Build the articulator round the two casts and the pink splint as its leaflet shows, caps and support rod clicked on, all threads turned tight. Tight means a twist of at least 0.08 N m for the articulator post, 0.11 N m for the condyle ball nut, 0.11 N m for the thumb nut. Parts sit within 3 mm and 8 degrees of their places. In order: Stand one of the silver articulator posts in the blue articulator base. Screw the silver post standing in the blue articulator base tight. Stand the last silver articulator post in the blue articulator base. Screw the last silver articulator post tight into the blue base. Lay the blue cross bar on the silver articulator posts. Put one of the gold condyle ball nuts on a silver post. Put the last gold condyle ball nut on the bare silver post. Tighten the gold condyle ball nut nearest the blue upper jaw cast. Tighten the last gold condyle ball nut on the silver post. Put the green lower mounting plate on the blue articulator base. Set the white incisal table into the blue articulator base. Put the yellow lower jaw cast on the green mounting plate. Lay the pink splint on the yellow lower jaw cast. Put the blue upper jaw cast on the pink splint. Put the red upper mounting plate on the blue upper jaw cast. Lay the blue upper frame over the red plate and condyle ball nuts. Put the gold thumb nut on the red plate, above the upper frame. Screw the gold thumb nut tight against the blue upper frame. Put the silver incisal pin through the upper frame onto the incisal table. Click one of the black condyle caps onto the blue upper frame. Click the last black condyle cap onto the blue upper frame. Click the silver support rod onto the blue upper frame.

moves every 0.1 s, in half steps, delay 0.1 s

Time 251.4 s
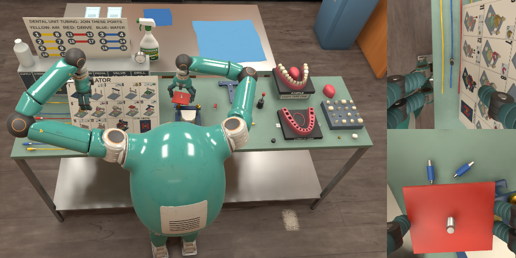C554 R516817521500600501599501488081t500450645i512548646m488548646e591771517 L415773477501600500496500600053t500536645i512466647m488465647e372744423

R534500443497476499500
R518500471497488499500
R504500491497496499500
hold
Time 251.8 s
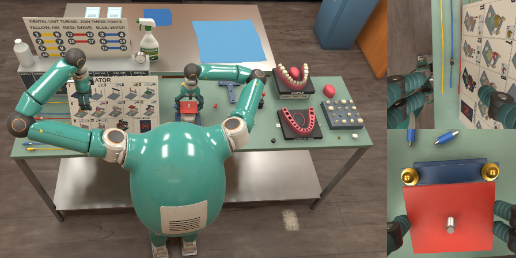C554 R522816511500600500600500502081t500450645i512548646m488548646e596771515 L415773477500600500496500600053t500536645i512466647m488465647e372744423

R500500500
R501502497
R502508483
R501514469502500499500
